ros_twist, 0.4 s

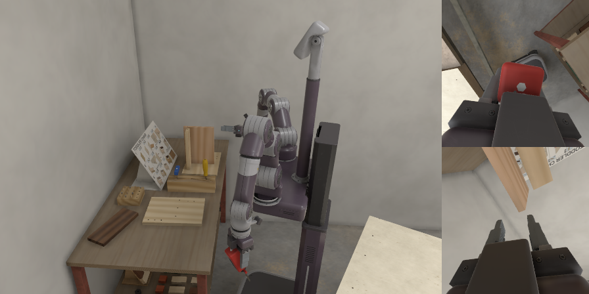R 483 -486 1033, 100 6 -3, -5 95 31, 46. L 83 473 971, 0 0 -100, 77 -64 0, 46. Base. Camera -177 1382 1908, 31 -84 -45, -94 -34 0

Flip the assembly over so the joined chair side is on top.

right_twist: {linear: {x: 0.033, y: 0.033, z: -0.188}, angular: {x: -0.66, y: -0.14, z: 0.36}}
right_gripper: {position: 0.046}
left_twist: {linear: {x: 0.000, y: 0.000, z: 0.000}, angular: {x: 0.00, y: 0.00, z: 0.00}}
left_gripper: {position: 0.036}
cmd_vel: {linear: {x: 0.000, y: 0.000}, angular: {z: 0.000}}
